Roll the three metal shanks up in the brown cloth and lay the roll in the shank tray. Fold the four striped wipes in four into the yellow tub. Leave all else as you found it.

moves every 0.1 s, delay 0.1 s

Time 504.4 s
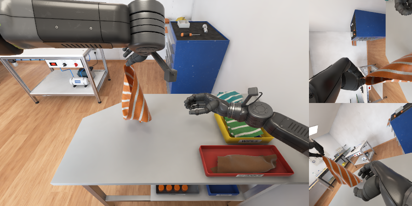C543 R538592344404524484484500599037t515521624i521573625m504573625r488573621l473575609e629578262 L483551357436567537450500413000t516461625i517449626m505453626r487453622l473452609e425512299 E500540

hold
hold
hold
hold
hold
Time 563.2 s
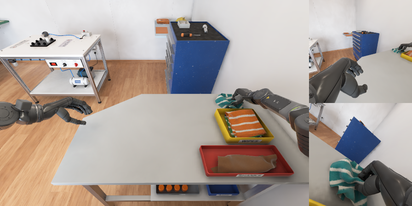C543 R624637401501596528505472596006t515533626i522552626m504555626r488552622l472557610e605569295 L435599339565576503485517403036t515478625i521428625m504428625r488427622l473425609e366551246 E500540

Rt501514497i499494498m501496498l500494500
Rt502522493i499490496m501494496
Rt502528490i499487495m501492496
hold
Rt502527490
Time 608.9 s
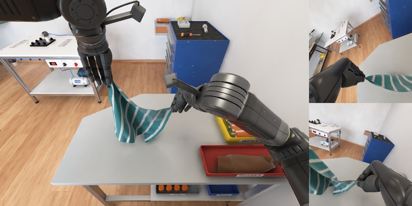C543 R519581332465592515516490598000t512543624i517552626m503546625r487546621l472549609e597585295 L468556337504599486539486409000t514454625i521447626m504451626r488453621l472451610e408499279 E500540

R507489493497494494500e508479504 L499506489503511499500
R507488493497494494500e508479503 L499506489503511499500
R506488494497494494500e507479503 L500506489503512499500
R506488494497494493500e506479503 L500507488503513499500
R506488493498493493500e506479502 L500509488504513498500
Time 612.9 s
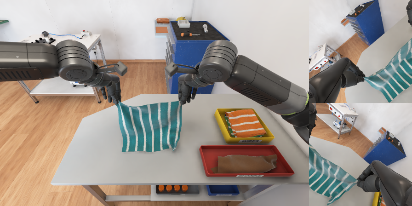C543 R528584344493600494487506599000t512543624i517552626m503546625r487546621l472549609e604562296 L467584345507600493486494401000t514454625i521447626m504451626r488453621l472451610e394519283 E500540

R500515524e493513503 L500515524
R500515524 L500514524
R500515523501500500500 L500515523501500500500
R501514522 L501514522
R500514520502500500500 L501514520502500500500e511508512
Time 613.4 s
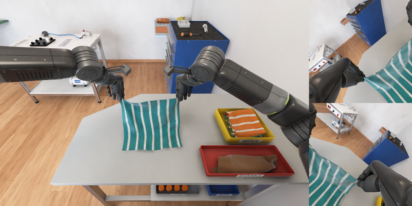C543 R528592358494600494487505599000t512543624i517552626m503546625r487546621l472549609e600567298 L467593359507600494486495401000t514454625i521447626m504451626r488453621l472451610e399523290 E500540

R500515520 L500514520e512507512
R500514519502500500500 L500514519502500500500
R500513518503500500500 L500513518503500500500
R500513517505500501500 L500513517505500500500
R501512516506500501500 L500512516506500500500
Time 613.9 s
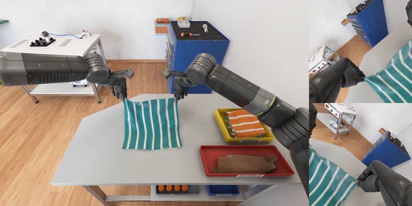C543 R528600368494600496487503599000t512543624i517552626m503546625r487546621l472549609e597570299 L467600369507600496486497401000t514454625i521447626m504451626r488453621l472451610e404528296 E500540

R501510513505500500500 L500510513505500500500
R500508510504500500500 L500508510504500500500
R500504505503500500500 L500504506503500500500
R500501501
hold
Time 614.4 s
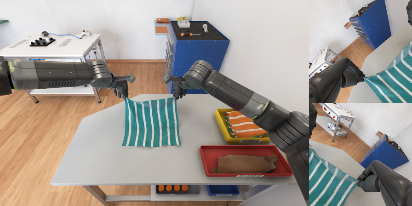C543 R529605375493600504487495599000t512543624i517552626m503546625r487546621l472549609e596574299 L467605376506600503486504401000t514454625i521447626m504451626r488453621l472451610e406532298 E500540

hold
hold
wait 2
R500501494503500500500 L500501494503500500500
R500504489505500500500 L500504489505500500500
R501507483508500500500 L500507483508500500500
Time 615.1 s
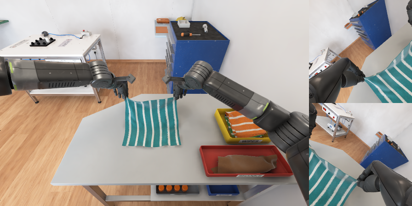C543 R529605374493600506487494599000t512543624i517552626m503546625r487546621l472549609e596574298 L467606375506600505486506401000t514454625i521448626m504451626r488453621l472451610e405532298 E500540

R501509480509500500500 L501509480509500500500e488507494
R501511478510500500500 L501511478510500500500
R501512477510500500500e515512485 L502512477510500500500
R502512477510500500500 L502512477510500500500
R501513477509500500500 L501512478509500500500
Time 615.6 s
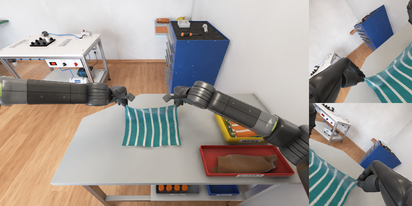C543 R529610365493597521487478597000t512543624i517551626m503546625r487546621l472549609e604580292 L468611366506598520486521403000t514454625i521448626m504451626r488453621l472451610e398537295 E500540

R501514477508500500500 L501514477509500500500
R501516477508500500500 L501515476509500500500
R501516476508500500500 L501516475509501500500e493521496
R501516476508500500500 L501515476508501500500e496519497
R501515477508500500500 L501516477507500500500e497519498
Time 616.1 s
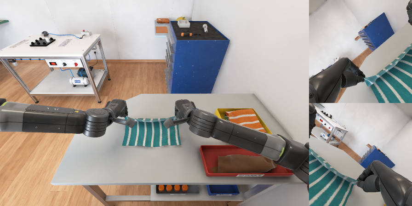C543 R530618354494593536487464592000t512543624i517551626m503546625r487546621l472549609e609588283 L468618355507593536486536408000t514454625i521448626m504451626r488453621l472451610e393548293 E500540

R501515478508500500500 L501515478507500500500
R500514480507500500500 L501514480507500500500
R500514481506500500500 L500514480507500500500
R500513482506500500500 L500514481506500499500
R500513483506500500500e503509487 L500513482506500499500
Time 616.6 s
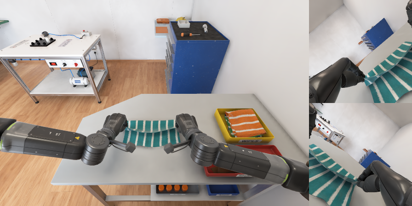C543 R529625344494588548487452587000t512543624i517551626m503546625r487546621l472549609e612595275 L468626345507588547486548413000t514455625i521448626m504451626r488453621l472451610e392559292 E500540

R500513483505500500500e502508489 L500512484505500500500
R500511485504500500500 L501511486504500500500
R500510488503500500500 L501509489503500500500e499517495
R500507491 L500507491503500500500e497516493
R500506493502500500500 L499506492e498512495
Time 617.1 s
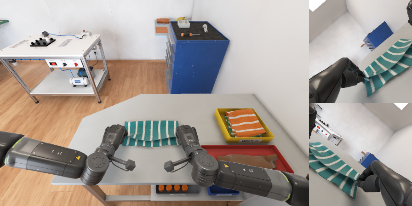C543 R529632337493584555487445582000t512543624i517551626m503546625r487546621l472549609e612600269 L469632338507584554487555417000t514455625i521448626m504451626r488453621l472451610e392568290 E500540

R500505494 L500505493
R500504495501500500500 L501504495501501500500
R501502497 L501503497
hold
R500500499
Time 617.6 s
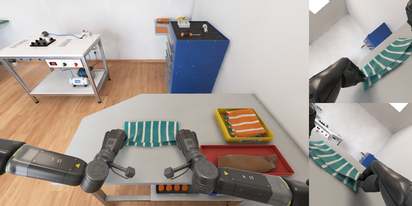C543 R529634335493582556487443581000t512543624i517551626m503546625r487546621l472549609e613601267 L469634335508583556486556419000t514455625i521448626m504451626r488453621l472451610e391572288 E500540

hold
hold
hold
hold
R500499501 L500499500
hold
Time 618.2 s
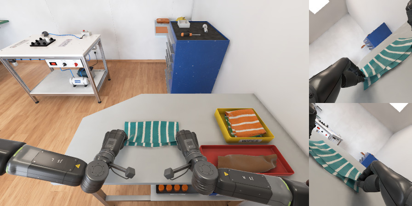C543 R529634334494582556487443581000t513543624i517551626m503546625r487546621l472549609e613602267 L469634335508583556486556419000t514455625i521448626m504451626r488453621l472451610e391572288 E500540

hold
hold
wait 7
R500499498 L500499499
R501499497 L500499498
R501499496 L501499496
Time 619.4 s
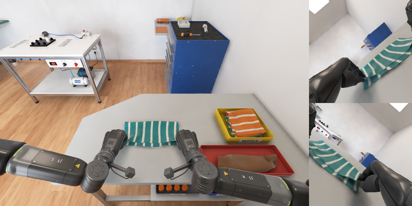C543 R529634335494582556487443581000t513543625i517551626m503546625r487546621l472549609e613602267 L469634335508583556486556419000t514455625i521448626m504451626r488453621l472451610e391572288 E500540

R501499496 L501499495
R501499495 L501499495
R501500495 L501499495
R501500495 L501500495
R501499495 L501500495
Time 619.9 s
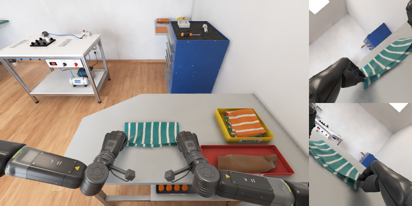C543 R530634333494582556487443581000t513543625i517551626m503546625r487546621l472549609e613602266 L469634333508583556486556419000t514455625i521448626m504451626r488453621l472451610e391573288 E500540

R501499496 L501499496
R501499497 L501499497
L500499498
hold
hold
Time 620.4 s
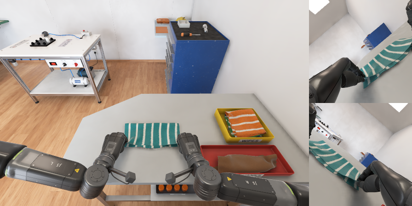C543 R530634331494582556487443581000t513543625i517551626m503546625r487546621l472549609e614602265 L469634332508583556486556419000t514455625i521448626m504451626r488453621l472451610e391573288 E500540

hold
Rt504520492i502486495m501498498r500502501l500501500 Lt503480492i499513495m500506497r500498500l500498500
R500498500t503506496i503496498m500506500r500509501l498507501 L500498500t502494497i500500499m500496499r499491501l499492501
Rt502491499i504510500m500511500r499515501l499515501 Lt501511500i499491500m500489500r500485501l499485501
R500497500t502486500i502510500m500514501r500515500l500515500 L500497500t501517499i499487500m500485499r500483501l501484500
R500497499t502486500i502516499m501516501r501510499 Lt501519499i499487499m500486499r500490499l501488499
Rt501491500r501506499l501506499 L500497499t500511500i500493499m500492500r500495499l501494499
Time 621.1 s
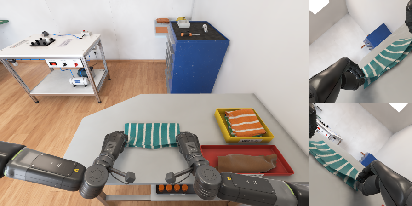C543 R530634331494582556487443581006t514536624i520557626m503556625r487560622l471562610e614602265 L469634332508583556486556419006t515462625i521441626m504441625r487439622l471438610e391573288 E500540

Rt500498500i500505500m501505500 Lt500503500i500498499m500498500
R500499500 Li500501500
Rm500499500 Lm500501500
Ri500499500
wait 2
R500497498 L500497499
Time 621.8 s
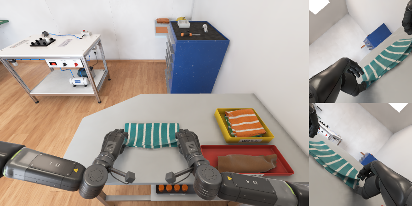C543 R530633331494582556487443581022t515528624i521565625m504565625r488566621l472568609e614601265 L469633332508583556486556419023t515472624i521434625m504435625r487434621l472432609e391573288 E500540

R500494496 L500495497
R501491494 L500491494
R501490493 L499489492
R501489492 L499488492e498494499
R501489492 L499489493
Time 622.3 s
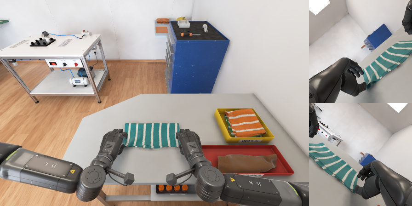C543 R530630329493582556487443581022t515528624i521565625m504565625r488566621l472568609e615601264 L469630330508583556486556419023t515472624i521434625m504435625r487434621l472432609e390572287 E500540

R501490493 L500490494
R501492495 L500492494
R500494497 L500494496
Re500497503
R500499499 L500499500
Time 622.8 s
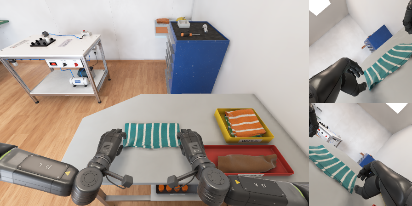C543 R531626326494582556487443581022t515528624i521565625m504565625r488566621l472568609e616600264 L469626327508583556486556419023t515472624i521434625m504435625r487434621l472432609e389570286 E500540

hold
hold
R499496503499498500500t500495500i500505500m500505500r500505500l501505500 L498497501499500499500t500505500i500495500m500495500r500495500l500495500
R498493506497495500500t500491500i500509500m500509500r500509500l501509500 L496495504498500499500t500507500i500493500m500493500r500493500l500493500
R496490510495491499500l500508500 L493492506496501498500
